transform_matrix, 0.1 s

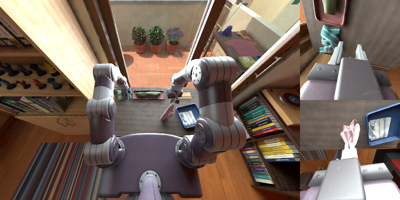R 407 -160 270, 0 0 -100, 15 -99 0, 3. L 543 210 135, 10 1 -100, -100 0 -10, 39. Base. Head 0 57. Camera 13 0 899, 54 0 -84, 0 -100 0
right matrix: 0.989 0.149 -0.001 0.407 0.149 -0.989 0.004 -0.160 -0.001 -0.004 -1.000 0.270; gripper: 0.003
left matrix: 0.004 -0.995 0.095 0.543 -1.000 -0.003 0.006 0.210 -0.006 -0.095 -0.995 0.135; gripper: 0.039
base: 0.000 0.000 0.000
head: 0.000 1.001

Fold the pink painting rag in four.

right matrix: 0.985 0.173 -0.011 0.409 0.173 -0.985 0.002 -0.165 -0.010 -0.004 -1.000 0.282; gripper: 0.004
head: -0.002 1.001
